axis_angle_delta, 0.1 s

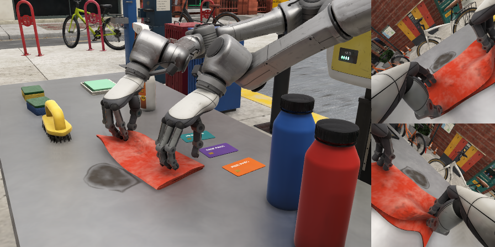R 815 -147 25, 0 0 -100, 96 29 0, 0, tips 16 35 133, 24 52 135, 6 51 135, -11 51 132. L 760 45 35, 3 0 -100, -98 -18 -3, 59, tips 12 -13 133, 26 -89 137, 6 -87 136, -11 -86 132. Camera 1106 668 374, -47 -81 -35, -87 50 0

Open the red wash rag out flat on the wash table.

right position: 0.0 0.0 -0.1; rotation: 0.19 0.94 -0.27 0.1; gripper: 0.0; thumb: 0.3 3.0 -1.2; index: -0.4 -1.7 -0.8; middle: 0.0 -0.9 -0.5; ring: 0.0 0.0 0.0
left position: 0.0 0.0 -1.2; rotation: -0.17 0.95 0.27 0.1; gripper: 6.2; thumb: -0.1 0.1 0.1; index: -0.1 -0.2 -0.1; middle: 0.1 -0.1 0.0; ring: 0.0 -0.3 -0.1
